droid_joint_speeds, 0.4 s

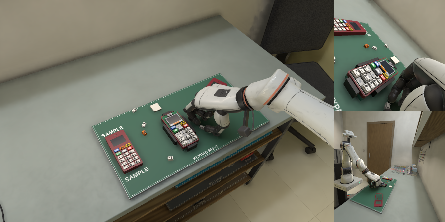R joints 24 8 110 34 50 -92, 615 -107 9, 6 3 -100, 91 42 7, 5, tips 25 48 155, 25 85 157, 9 62 105, -14 57 94, -31 56 85. Torso joints 331. Base. Camera 262 267 688, 53 -35 -77, -50 -86 5

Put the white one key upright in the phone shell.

[0.00, 0.00, 0.00, 0.00, 0.00, 0.00, 1.00, 0.000, 0.014, -0.002, 0.003, -0.011, -0.001, 0.000, 0.000, 0.000, 0.000, 0.000, 0.000, 0.000, 0.000, 0.000, 0.000, 0.000, 0.000, 0.000]
